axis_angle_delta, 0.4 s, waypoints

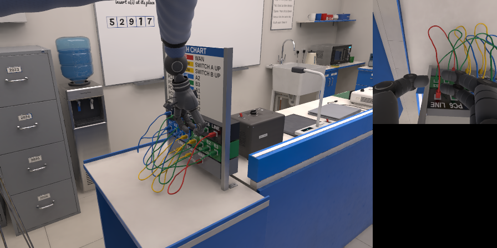R 763 -292 1083, 24 -2 -97, 6 100 0, 23, tips 0 -23 157, 15 22 159, -15 22 159. Base. Camera 182 -1051 1464, 55 76 -34, 80 -59 -2

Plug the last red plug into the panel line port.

position: 6.7 1.2 -0.7; rotation: 0.73 -0.65 0.20 3.0; gripper: 2.4; thumb: 0.0 -0.1 0.1; index: 0.0 0.1 0.1; middle: 0.0 0.1 0.1
